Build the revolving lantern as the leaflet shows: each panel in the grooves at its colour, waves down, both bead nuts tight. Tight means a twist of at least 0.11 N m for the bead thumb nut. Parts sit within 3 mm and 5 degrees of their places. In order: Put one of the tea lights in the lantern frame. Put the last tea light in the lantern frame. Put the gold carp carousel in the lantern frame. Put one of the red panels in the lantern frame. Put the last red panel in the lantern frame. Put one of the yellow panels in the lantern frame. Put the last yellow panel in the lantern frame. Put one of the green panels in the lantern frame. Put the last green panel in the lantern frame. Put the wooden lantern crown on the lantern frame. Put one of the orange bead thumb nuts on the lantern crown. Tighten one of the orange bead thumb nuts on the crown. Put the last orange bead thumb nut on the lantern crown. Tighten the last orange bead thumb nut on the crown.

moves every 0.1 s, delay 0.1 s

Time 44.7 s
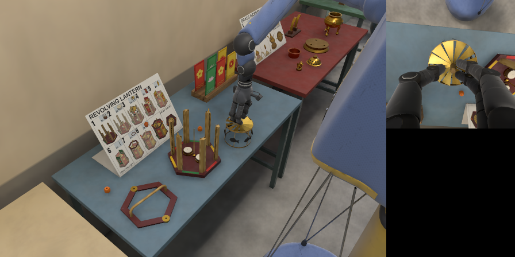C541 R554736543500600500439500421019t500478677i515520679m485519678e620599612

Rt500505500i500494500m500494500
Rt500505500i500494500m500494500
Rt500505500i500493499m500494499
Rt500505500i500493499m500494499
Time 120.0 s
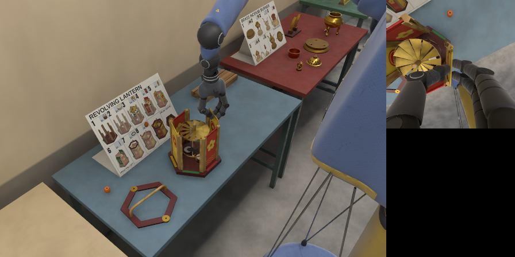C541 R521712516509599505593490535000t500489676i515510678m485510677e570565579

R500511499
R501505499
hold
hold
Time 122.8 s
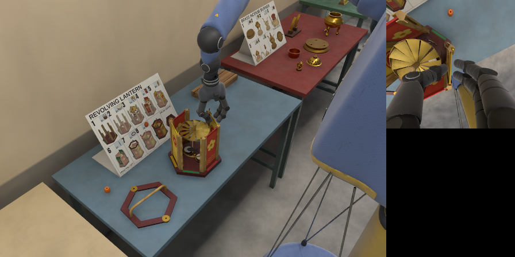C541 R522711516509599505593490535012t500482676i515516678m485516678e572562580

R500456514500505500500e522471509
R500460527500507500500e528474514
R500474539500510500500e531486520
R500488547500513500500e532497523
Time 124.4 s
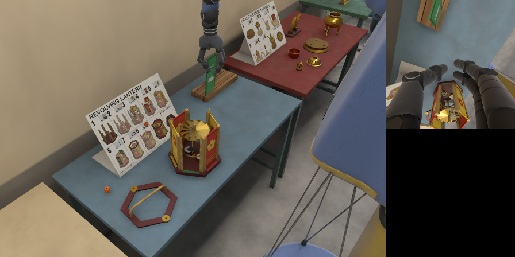C541 R523699595507600497593492464012t500482676i515517678m485516678e615566607

R501505549501514500500
R501505549501513500500
R501506546500513500500
R501507541501511500500
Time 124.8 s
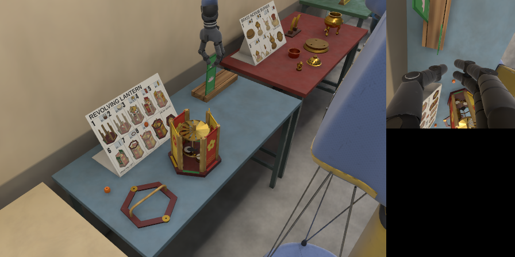C541 R523702617507600495583491446013t500481676i515517678m485516678e616571609

R501510527501507500500
R501512513501504501500
R500510504501502501500
R500507500
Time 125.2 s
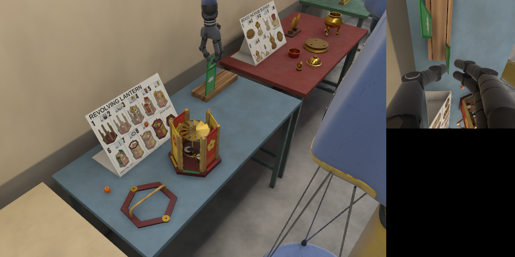C541 R524708628506600494577491437013t500481676i515517678m485516678e616576610

R500504499501500500500
R500502499
hold
hold
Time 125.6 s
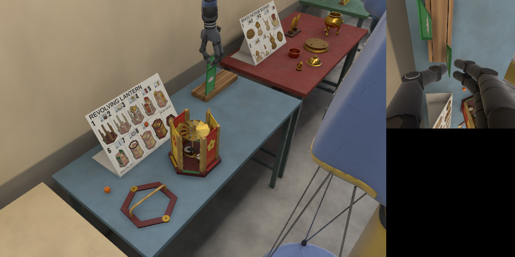C541 R523710629507600495577492437013t500481676i515517678m485516678e615577610

hold
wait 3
R501505498e494503498
R502512497e495508499
R502514497
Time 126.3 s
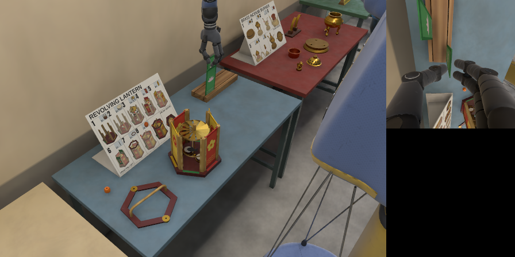C541 R524712628506600495577492437013t500481676i515517678m485516678e615578609

R501513498
R501511499
R501509498
R500505498
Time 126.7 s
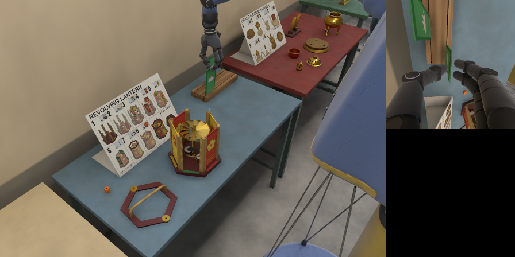C541 R524718628507600495577492437013t500481676i515517678m485516678e614581610

hold
hold
Rt500504500i500496500m500495500
Ri500495500
Rt500504500i500495500m500495500
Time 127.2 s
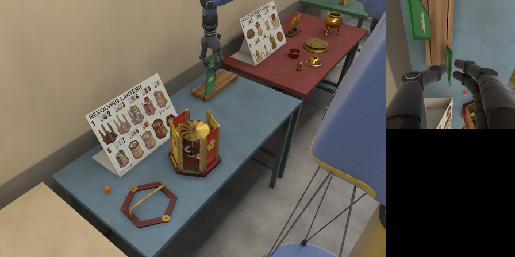C541 R524719628506600495577492437010t500483676i515516678m485515678e614582609

Rt500504500i500495500m500494500
Rt500504500i500495500m500495500
Rt500504501i500495500m500495500
Rt500501499i500499499m500498499
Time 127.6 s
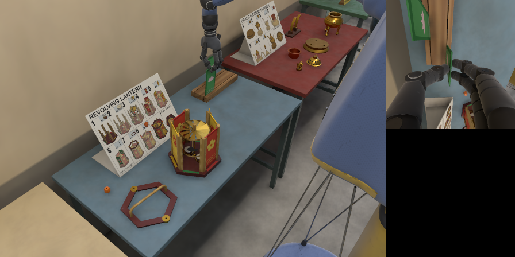C541 R524719628506600495577492437001t500487677i515510678m485510679e614582609

Rt500505497i500497498m500495497
Rt500508495i500494497m500493496
Rt500509496i500494497
R500496499m500493497
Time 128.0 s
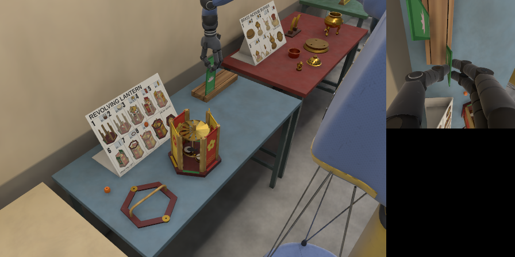C541 R524719628506600495577492437000t500488676i515509678m485509678e614582609

R500489498
R501480498
R500468498
R499460495500501500500
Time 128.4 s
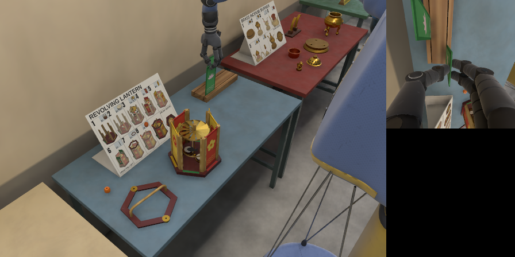C541 R524711628506600495577492437000t500488676i515509677m485509678e616577610

R497461481500505500500
R495467467500510501500e503486499
R493474457500513501500
R492479452500514501500
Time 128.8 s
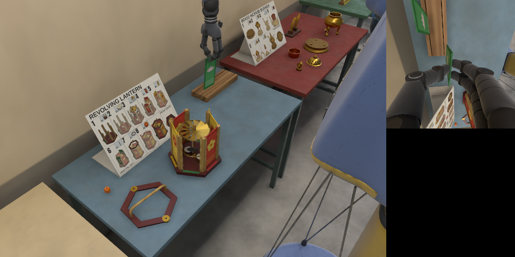C541 R522697616504600495568494427000t500488676i515509677m485509678e620570610

R492481451500514501500
R492481451499514501500
R492481451499515501500e496497498
R492481451499515501500e494495497
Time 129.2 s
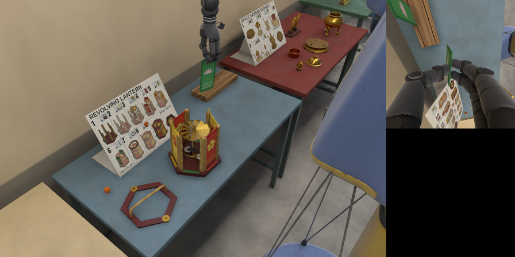C541 R518689595500600495551496414000t500488676i515509677m485509678e620568610

R492481450499514501500
R492481450499514501500
R492481451498515501500
R492481451498515501500e489495495
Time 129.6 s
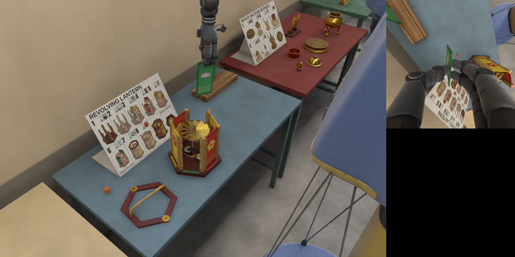C541 R514681573497600495530496405000t500488676i515509677m485509678e617566608

R492482450498514501500e484480489
R491481450498514501500e483480488
R492480450499514501500e484491491
R493481452499514501500e484497492
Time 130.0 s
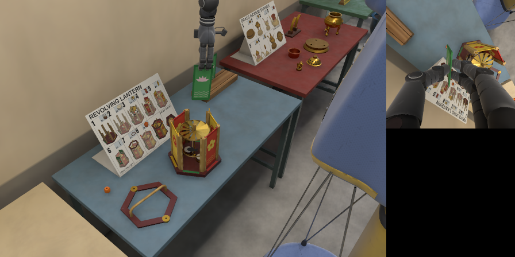C541 R511673552494600494508495400000t500488676i515509677m485509678e609558603

R493483456498514501500e484498492
R493484459498512501500e485497492
R495488468498509501500
R496491478498506501500
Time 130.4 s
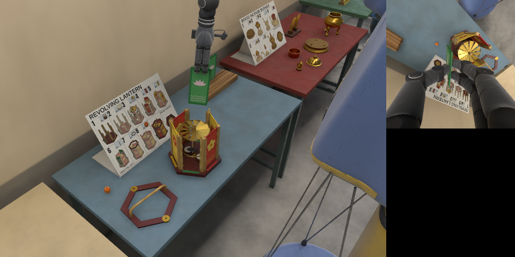C541 R508667535491599494490493401000t500488676i515509677m485509678e602556599

R498494486499504500500
R499496490
R500497493499501500500
R500498495
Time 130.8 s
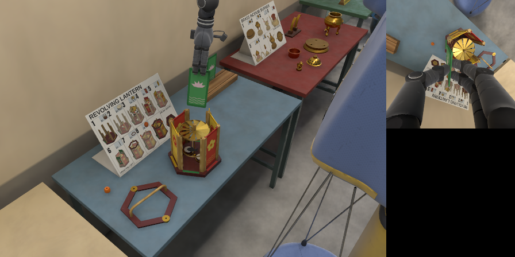C541 R507665530490599493486492401000t500488676i515509677m485509678e601556598

hold
hold
hold
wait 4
R501499497
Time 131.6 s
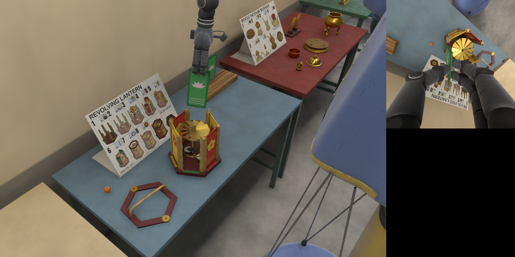C541 R507665530490599493486491401000t500488676i515509677m485509678e601556598

R502501496
R503503496500499501500
R503503496
R503502497
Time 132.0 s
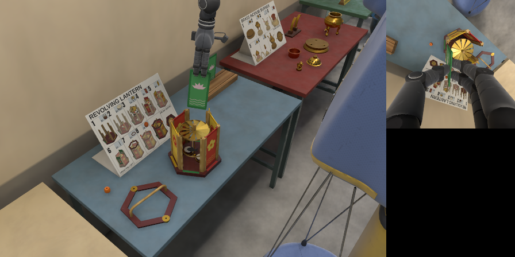C541 R508667529490599492486491401000t500488676i515509677m485509678e601557599

R502503498
R501504498
R503503498
R504502497
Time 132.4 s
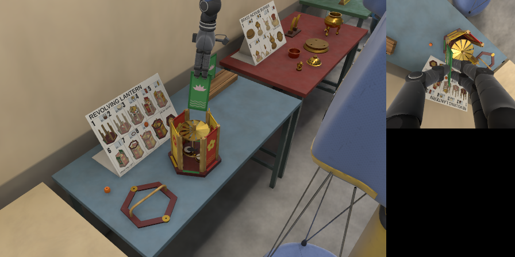C541 R509669529490599493486491401000t500488676i515509677m485509678e601558599

R503502498
R500503498
R498504499
R497504499500500499500
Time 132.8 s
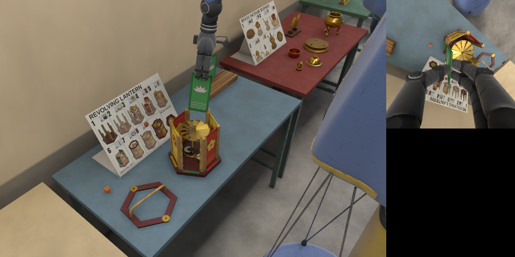C541 R509670529490599492486491401000t500488676i515509677m485509678e601560600

R497504499499500498500
R497503499
R497502499500500499500
hold
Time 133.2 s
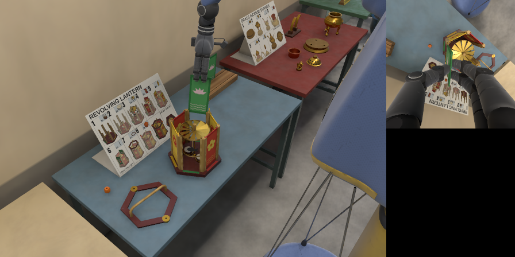C541 R508672529492599491486490401000t500488676i515509677m485509678e599561599

hold
hold
R498506498500500499500e495503498
R496514499500500497500e490506496
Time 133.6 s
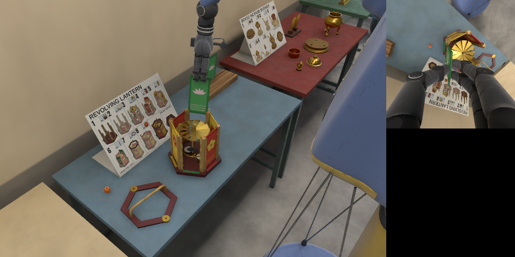C541 R507674529493599491486490401000t500488676i515509677m485509678e598561598

R494519499500499496500
R494523500499499497500
R496529499500500498500
R500535499t500509497i500495499m500492497
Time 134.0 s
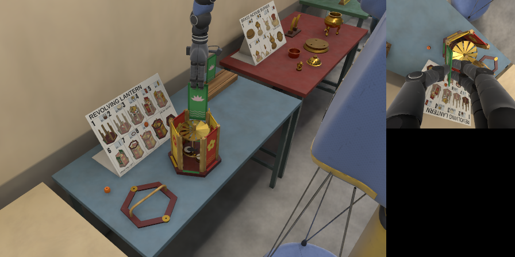C541 R505685529498600491487490401000t500488676i515509677m485509678e592568596

R501539499e494524501
R501541499e494527501
R500540498e495527501
R500539498e496527501
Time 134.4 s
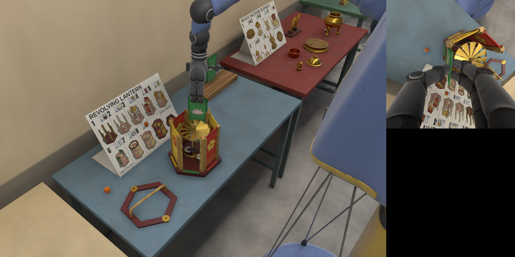C541 R505703530498600491486491401000t500488676i515510678m485509678e589579596

R500531498e497522501
R501522499
R501516499
R501511499
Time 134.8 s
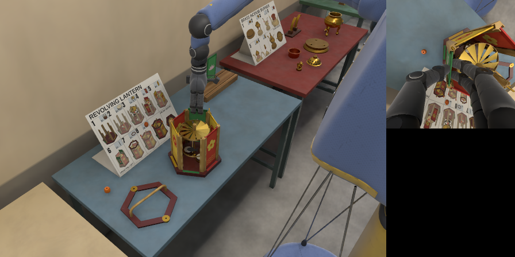C541 R505715529498600491486491401000t500488676i515510678m485509678e587586596

R500505499
hold
hold
R500499499
hold
